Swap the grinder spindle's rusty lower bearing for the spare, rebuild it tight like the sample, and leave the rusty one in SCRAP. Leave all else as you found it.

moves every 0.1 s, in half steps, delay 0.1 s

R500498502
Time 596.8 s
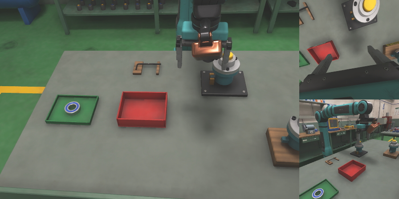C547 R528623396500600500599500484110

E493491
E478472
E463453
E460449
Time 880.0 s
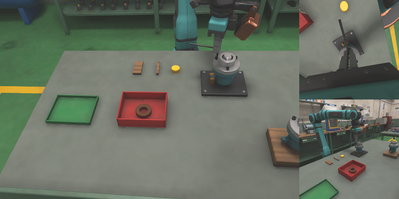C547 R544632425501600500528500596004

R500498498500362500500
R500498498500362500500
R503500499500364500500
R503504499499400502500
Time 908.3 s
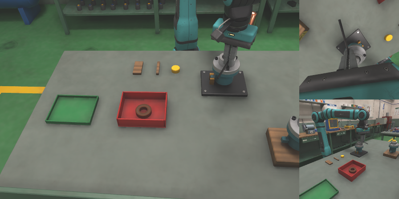C547 R551633410500600501415500553004

R496498505500626500500
R497498506500638500500
R498498506500640500500
R499498506500640500500
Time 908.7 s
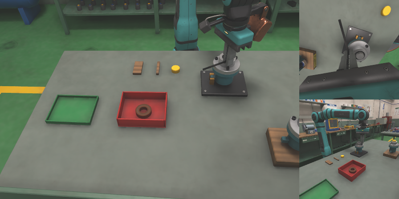C547 R550633411501600501470500595004

R501498506498642500500
R500498508498642500500
R501498506498640500500
R502498505500640500500
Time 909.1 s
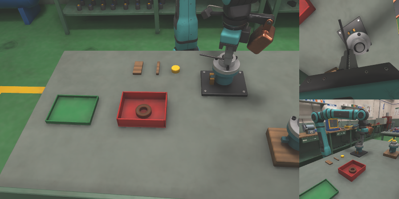C547 R550633412501600500550500587004

R503498505500640500500
R504498504500642500500
R504498505499642502500
R505498504500640500500
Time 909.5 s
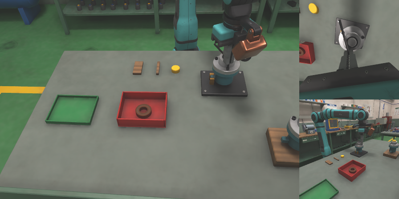C547 R551633412500600499597500523004

R504498502500640500500
R504498502500640500500
R504498499500642500500
R504498498500642500500
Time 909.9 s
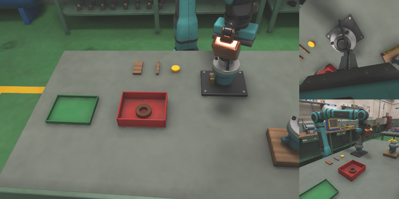C547 R552633412500600499583500444004

R503498497500642500500
R502498497500642500500
R501498498500640500500
R500498498500640500500
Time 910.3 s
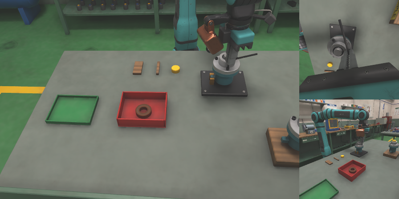C547 R552633411499600500514500401004

R498498498500640500500
R498498498500642500500
R497498499502642499500
R497498499502632499500
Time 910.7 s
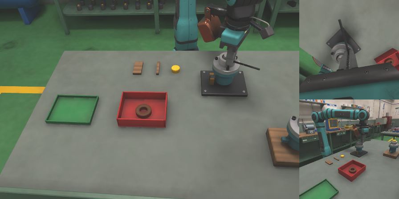C547 R552633410499600500429500429004

R497490500501588499500
R499484502500530500500
R501482503500458500500
R503488503500404500500
